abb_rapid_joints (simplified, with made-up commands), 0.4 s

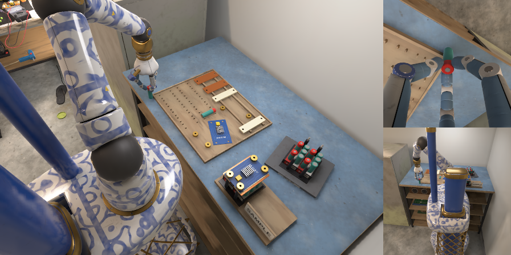R joints -84 41 -42 105 36 48 -61, 335 365 919, -1 0 -100, 8 100 0, 14, tips 0 -15 147, 14 8 146, -13 7 147. Torso joints 568. Base. Camera 16 -317 1597, 38 48 -79, 79 -61 2
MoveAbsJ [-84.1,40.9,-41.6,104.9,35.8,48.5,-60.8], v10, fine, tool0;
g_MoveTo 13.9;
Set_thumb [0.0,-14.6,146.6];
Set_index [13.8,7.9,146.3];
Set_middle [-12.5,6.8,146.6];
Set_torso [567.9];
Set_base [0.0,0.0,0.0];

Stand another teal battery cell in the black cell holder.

MoveAbsJ [-86.4,38.9,-44.6,104.4,34.5,51.7,-59.8], v80, fine, tool0;
g_MoveTo 0.0;
Set_thumb [0.0,-9.7,144.4];
Set_index [6.6,4.4,142.5];
Set_middle [-4.8,2.4,142.8];
Set_base [0.0,-0.2,0.0];
